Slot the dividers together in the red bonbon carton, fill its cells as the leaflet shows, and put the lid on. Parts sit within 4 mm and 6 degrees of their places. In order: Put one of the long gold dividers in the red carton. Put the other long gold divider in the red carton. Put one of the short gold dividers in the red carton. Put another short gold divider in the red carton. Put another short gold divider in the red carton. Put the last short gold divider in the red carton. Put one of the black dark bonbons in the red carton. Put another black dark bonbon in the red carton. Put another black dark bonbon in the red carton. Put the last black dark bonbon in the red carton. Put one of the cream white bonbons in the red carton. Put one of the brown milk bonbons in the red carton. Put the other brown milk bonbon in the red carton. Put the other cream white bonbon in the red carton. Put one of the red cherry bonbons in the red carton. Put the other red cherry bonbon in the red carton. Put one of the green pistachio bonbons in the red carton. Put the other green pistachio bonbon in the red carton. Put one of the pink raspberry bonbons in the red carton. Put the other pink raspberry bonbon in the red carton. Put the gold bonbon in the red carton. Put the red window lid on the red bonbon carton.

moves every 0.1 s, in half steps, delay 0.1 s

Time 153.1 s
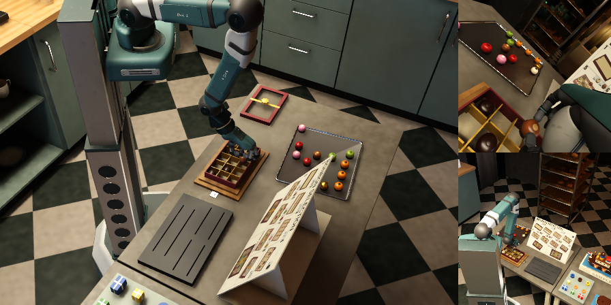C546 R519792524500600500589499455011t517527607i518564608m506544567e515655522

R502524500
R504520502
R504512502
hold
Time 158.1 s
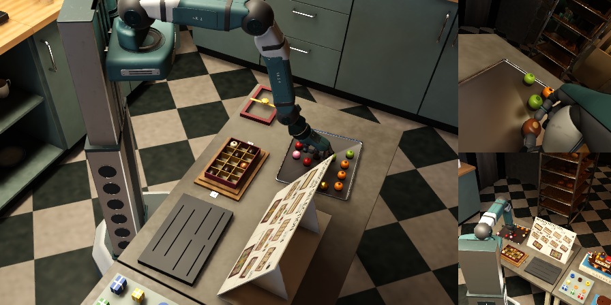C546 R586805542508598518591500459013t517527606i517567608m506543574e524671546

Rm500500497
Rt500502500i500497499m500500497
Rm500500497
Rm500500497
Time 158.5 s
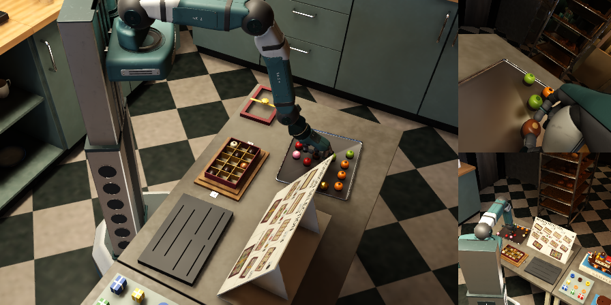C546 R586805542508598518591500459012t517527606i518564607m506543571e524671546

Rm500500497
R500492500t500501499
R500476500
R498454500t500502499i500496499
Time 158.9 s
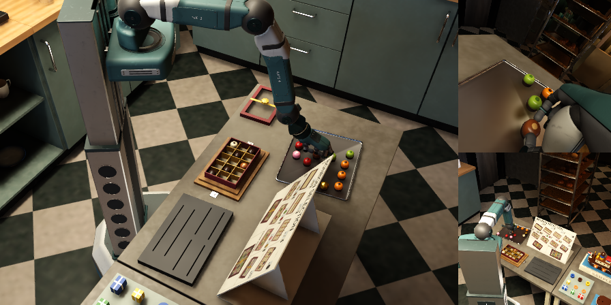C546 R586804542508598518591500459011t517527607i518564608m506543568e524671546

R492430499500502500500i501496499m500501499
R468430497
R432456496500504500500
R406480493500506502500
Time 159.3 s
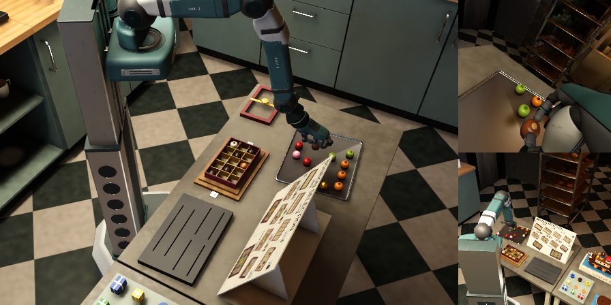C546 R581790541509598518591499458012t517528607i518564608m506544567e523658546

R396492490500506502500
R394498490500508500500
R394500492500508500500
R394500490500508502500
